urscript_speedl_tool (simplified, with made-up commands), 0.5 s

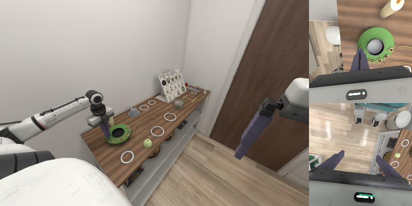R 244 214 92, 0 100 0, -77 0 64, 128. L -287 497 432, 0 100 0, 52 0 86, 3. Base. Head 40 32. Camera 590, 0 53 85, 100 0 0

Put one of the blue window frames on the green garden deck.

right: speedl(in_tool([0.000, 0.000, 0.000, 0.00, 0.00, 0.00]), a=5)
right: rq_move(0)
left: speedl(in_tool([-0.001, -0.002, 0.030, 0.00, 0.00, 0.00]), a=5)
left: rq_move(255)
set_base([0.000, 0.000, 0.000])
set_head([0.00, 0.00])
